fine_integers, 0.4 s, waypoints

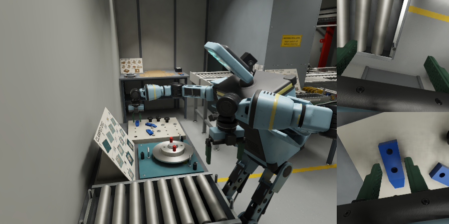R 523 -633 27, 0 0 -100, -96 28 0, 38. L 438 279 199, 0 0 -100, -97 23 0, 110. Base. Camera 886 806 622, -37 -86 -34, -92 40 -1
52307,-63347,2728,18768,-25134,-19,3779,43802,27944,19869,-19488,24635,87,11000,0,0,0

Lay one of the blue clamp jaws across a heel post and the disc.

52308,-63275,1598,18776,-25135,-17,3779,43817,27927,19852,-19488,24635,87,11000,2,-10,0
